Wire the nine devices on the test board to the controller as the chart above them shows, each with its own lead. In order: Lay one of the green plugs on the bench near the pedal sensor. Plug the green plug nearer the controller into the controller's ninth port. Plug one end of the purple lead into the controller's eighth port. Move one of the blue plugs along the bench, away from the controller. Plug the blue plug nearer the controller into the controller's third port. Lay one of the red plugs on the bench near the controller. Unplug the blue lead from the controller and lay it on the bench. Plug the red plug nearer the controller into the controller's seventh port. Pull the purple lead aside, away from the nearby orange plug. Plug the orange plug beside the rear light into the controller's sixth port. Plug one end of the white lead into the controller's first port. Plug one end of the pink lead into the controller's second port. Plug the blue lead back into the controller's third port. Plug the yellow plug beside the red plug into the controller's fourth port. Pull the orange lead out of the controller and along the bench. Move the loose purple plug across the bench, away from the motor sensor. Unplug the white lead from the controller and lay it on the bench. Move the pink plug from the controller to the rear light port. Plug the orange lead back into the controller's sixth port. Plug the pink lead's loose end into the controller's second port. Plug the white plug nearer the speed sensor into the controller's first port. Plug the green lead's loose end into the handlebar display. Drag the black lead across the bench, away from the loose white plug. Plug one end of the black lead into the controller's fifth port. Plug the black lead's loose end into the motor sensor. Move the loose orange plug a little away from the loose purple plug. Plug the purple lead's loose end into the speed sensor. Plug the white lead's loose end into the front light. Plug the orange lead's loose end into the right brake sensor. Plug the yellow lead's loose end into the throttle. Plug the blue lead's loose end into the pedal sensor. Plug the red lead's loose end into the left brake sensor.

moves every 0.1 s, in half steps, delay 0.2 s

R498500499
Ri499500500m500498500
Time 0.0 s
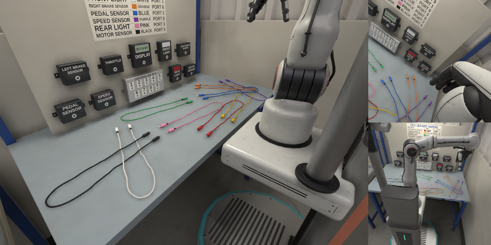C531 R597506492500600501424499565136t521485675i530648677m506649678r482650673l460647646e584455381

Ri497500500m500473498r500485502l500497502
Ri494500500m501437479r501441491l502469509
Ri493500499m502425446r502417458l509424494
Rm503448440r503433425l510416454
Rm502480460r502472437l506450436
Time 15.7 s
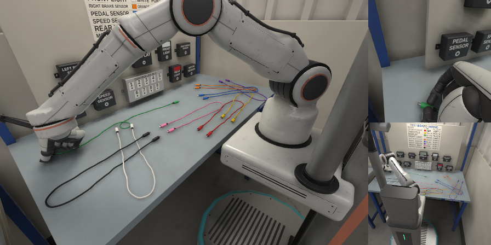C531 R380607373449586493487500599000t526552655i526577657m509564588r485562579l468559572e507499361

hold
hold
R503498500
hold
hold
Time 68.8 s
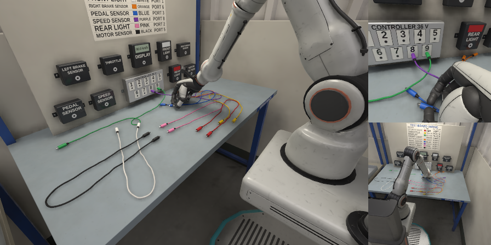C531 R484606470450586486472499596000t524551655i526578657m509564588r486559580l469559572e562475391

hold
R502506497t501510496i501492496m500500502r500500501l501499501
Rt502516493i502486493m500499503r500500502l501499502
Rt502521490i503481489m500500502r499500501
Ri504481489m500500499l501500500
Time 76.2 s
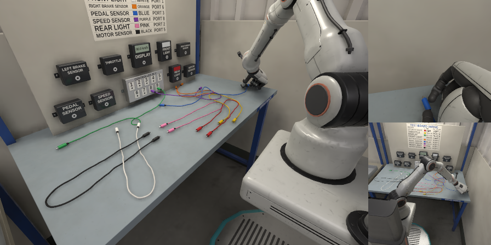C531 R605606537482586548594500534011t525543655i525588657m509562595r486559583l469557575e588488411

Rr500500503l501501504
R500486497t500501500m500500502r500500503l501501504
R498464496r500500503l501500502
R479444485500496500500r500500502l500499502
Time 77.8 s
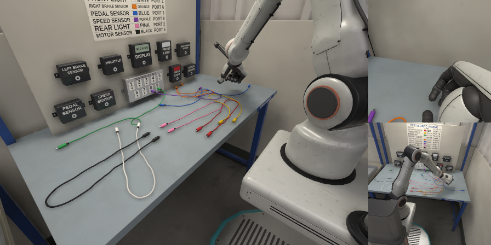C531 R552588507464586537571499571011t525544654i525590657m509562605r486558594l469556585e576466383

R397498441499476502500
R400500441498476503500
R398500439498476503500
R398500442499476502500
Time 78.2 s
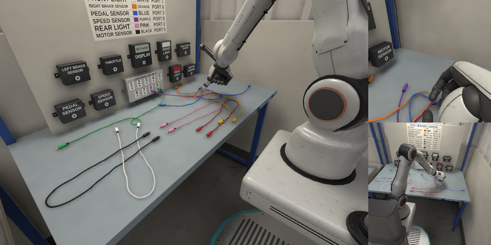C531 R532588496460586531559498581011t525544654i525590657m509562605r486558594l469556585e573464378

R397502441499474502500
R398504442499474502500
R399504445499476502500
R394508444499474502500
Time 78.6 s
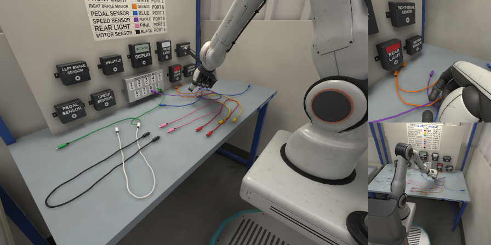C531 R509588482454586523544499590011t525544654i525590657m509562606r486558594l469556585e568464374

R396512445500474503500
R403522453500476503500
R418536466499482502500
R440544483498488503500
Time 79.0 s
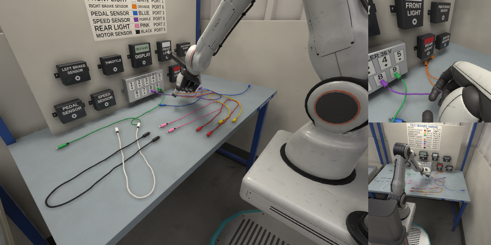C531 R486590470451586515527499596011t525544654i525590657m509562606r486558594l469556585e562465373

R465540497
R488526503
hold
R502500501502500501500
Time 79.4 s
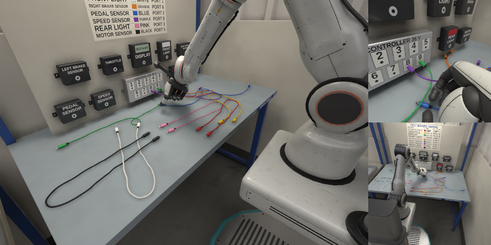C531 R471600465450586509518500598011t525544654i525590657m509562606r486558594l469556585e552471378

hold
hold
R500504510
R499510519500498500500
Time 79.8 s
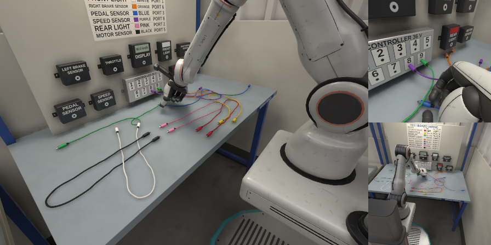C531 R471601465449586509517499598011t525544654i525590657m509562606r486558594l469556585e552472378

R497514520
R499512519
R499512512499500502500
R500514507
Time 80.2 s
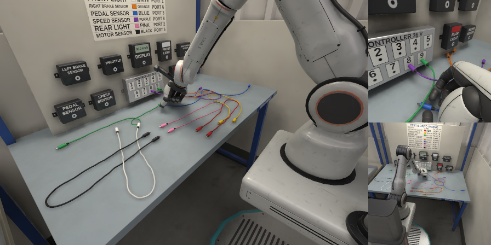C531 R471603468449586509516500599011t525544654i525590657m509562606r486558594l469556585e551474381

R500512503500500500500
R502510501
R500506500
hold
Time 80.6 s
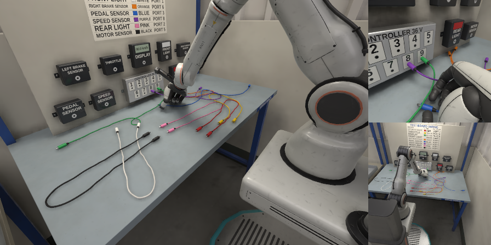C531 R470606471449586508516500599011t525544654i525590657m509562606r486558594l469556585e549476383

R501502498i499500500
Rt500503500i500497500
Rt499505500i500495500
hold
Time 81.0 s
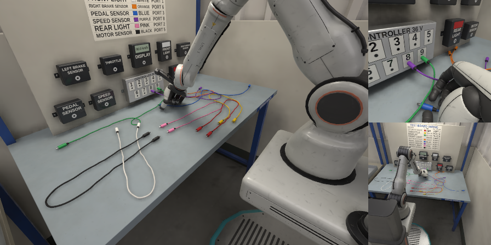C531 R470607471449586508516500599011t525544654i525589656m509562606r486558594l469556585e549476384

Ri500496500
Rt500502501i501496501
Ri501495500
Rt499503500i500495500
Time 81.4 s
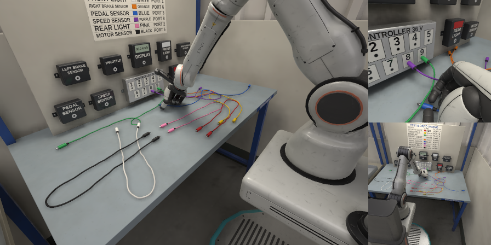C531 R470607471449586508516500599004t525548654i525585656m509562605r486558594l469556585e549476384

Rt499504500i500495500
Rt499499500i500498500
Rt500506497i501493496m500500498r500500498l501500498
Rt501514493i503486492m500499495r500500496l501500496
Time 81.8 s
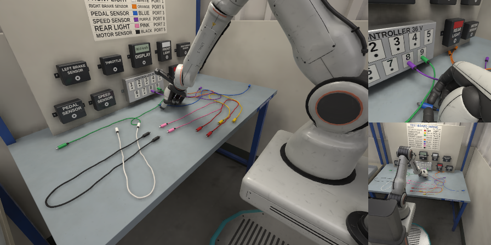C531 R470607471449586508516500599000t525550654i526580657m509562605r486558594l469556585e549476384

Rt502520491i504481489r500500496
Rm500500495r500500496l501501496
Rt502519491m500500495r500500496l501501496
Rt502519491m500500496r500501496
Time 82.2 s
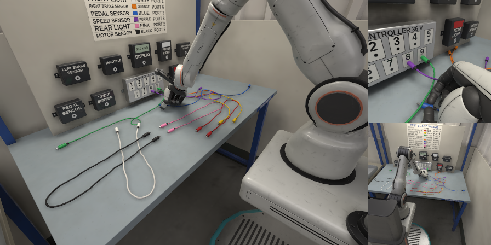C531 R470607471449586508516500599000t525551654i527578656m509561601r486557590l470556581e549477384

Rm500500496r500501496l500501497
Ri504482489m500500496r500501496l500501497
R504500498t502520490m500500496r500501496l500501497
R522494494m500501496r500501497l500501497
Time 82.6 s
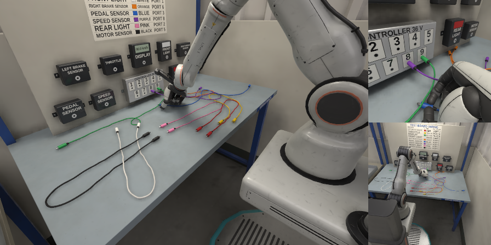C531 R470607471449586508516500599000t525552654i526578656m509562596r486558585l470557577e549476384

R538484489500502500500r499501497
R546470485499508502500t502518491i504483490m500502498r499502498l500501498
R542460487497514500500t502515493i503486492m500502498
R528462493497518500500t502517492i503484491r500502499
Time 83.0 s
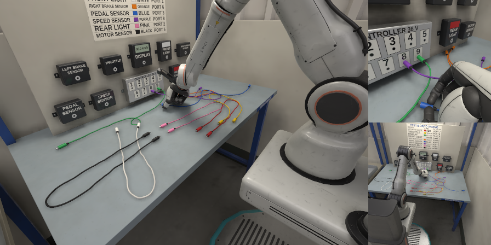C531 R475605469449586509518500598000t525552654i526578656m509563590r486559580l469559573e553472381

R510468497497518498500t502519491i504482490
R500472497497518498500t502520490i502481489
R493470500496520499500
R488470503496522499500
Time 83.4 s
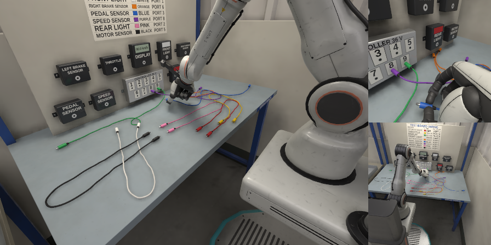C531 R480598468450586513529502596000t525552655i528578657m509565589r486561579l469559572e556469377

R481466506496524499500
R473464510496526499500
R462462514496528499500
R450464520494528498500
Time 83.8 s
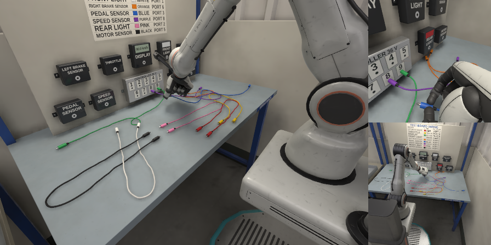C531 R478592469452586519544505589000t524552655i526578657m509565588r486561579l469559572e554468374

R444468526494524498500
R444476528496516499500
R450484530
R460492527502502501500
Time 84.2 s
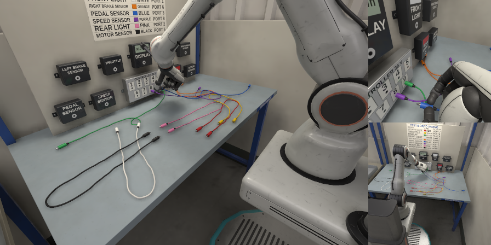C531 R468584474457587525562508578000t524552655i526578657m509565588r486561579l469559572e547473375

R473498520
R487498510
Rt503516492i503485491
Rt503513494i502487493
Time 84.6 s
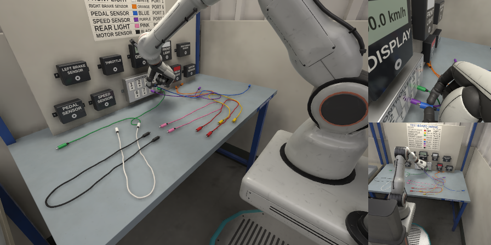C531 R459583480459587525564508576000t524552655i526578657m509565588r486561579l469559572e541479379

Rt502509496i500491495m500500499r499501499
hold
Rm500499500
hold
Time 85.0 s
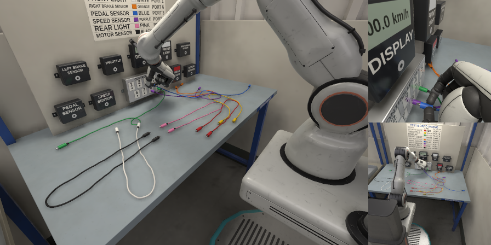C531 R458583480458587526564508576000t524552655i526578657m509565588r485561579l469560572e541479379

hold
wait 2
R495498504500506500500
R487498508500512500500
R481500509500514500500t502510495i502490495m500500501
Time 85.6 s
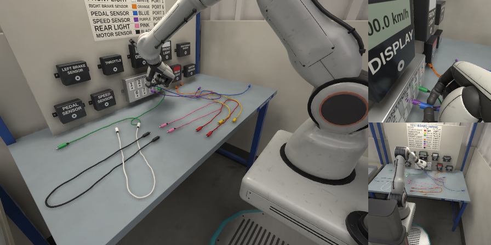C531 R458583480458587526564508576000t524552655i526578657m509564588r485562579l469560572e541479379

R483500510502512501500t502512494i502488494
R488498509502508501500t503514493i503487493
R494498505t503516492i503485491
R496498505t502512494i502488494m500501499
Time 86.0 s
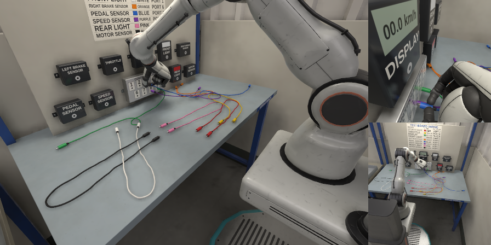C531 R455583483460587530571508570000t524552655i526578657m509564589r485562579l469560572e536484381

R498498503t502509495i502491495
R498496503t502511494i502489494
R498498503t502513494i502487493
Rt503515493i503486492m500500501
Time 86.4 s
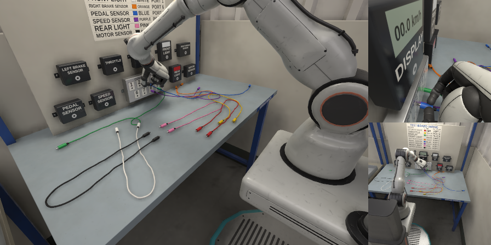C531 R453583484461587530572508569000t524552655i526578657m509564588r485562579l469560572e535486382

Rt503517491i503484490
Rt503519490i503482489
Rt503520489i498480487
R497496498t505520489
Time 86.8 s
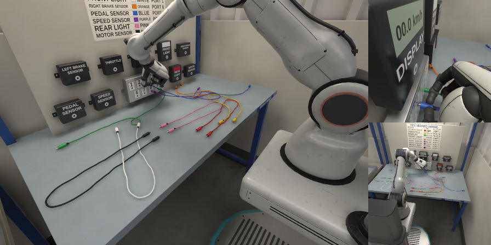C531 R454583484461587531572508569000t524552655i535578657m509565589r485562579l469560572e534486382

Rt507518490i501481487
Rt507514493i501485491m500500499
Rt506510495i501489493m500500498r500501499l500501499
R506498499i501490494m500500499r500500499
